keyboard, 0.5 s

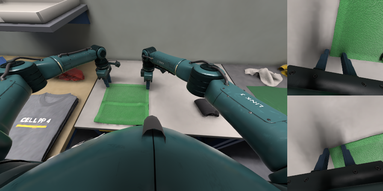R 29 485 464, 0 100 -7, -8 -7 -99, 34. L -231 484 481, 0 100 -7, -7 -7 -100, 34. Base. Head 4 52. Camera 1304, 0 79 62, 100 0 0

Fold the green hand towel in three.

R> f4 L> f4
